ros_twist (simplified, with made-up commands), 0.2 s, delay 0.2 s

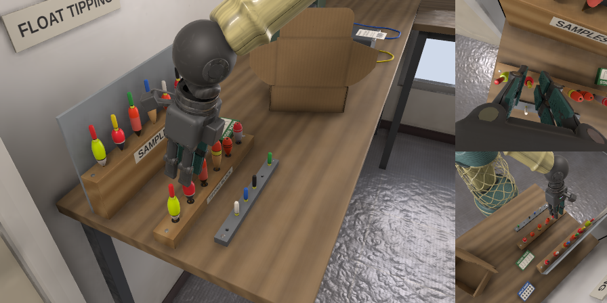R 861 -108 912, 26 -3 -97, -13 -99 -1, 25. Camera 603 321 1333, 29 -73 -62, -94 -35 -3

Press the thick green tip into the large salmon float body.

twist: {linear: {x: -0.122, y: -0.178, z: 0.025}, angular: {x: 0.00, y: 0.00, z: 0.00}}
gripper: {position: 0.028}
